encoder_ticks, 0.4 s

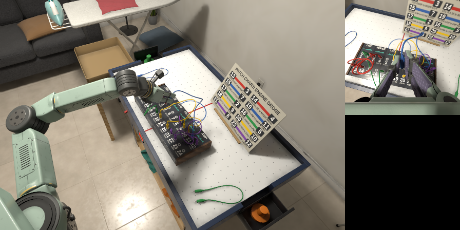R joints -74 95 72 111 101 66 -36, 815 110 996, 69 -12 -72, -12 -99 6, 11. Torso joints 614. Base. Camera 348 -314 1660, 47 41 -78, 66 -75 0
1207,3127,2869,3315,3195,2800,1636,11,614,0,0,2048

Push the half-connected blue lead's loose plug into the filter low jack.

1138,2983,2998,3388,3421,2656,1653,8,614,0,0,2048
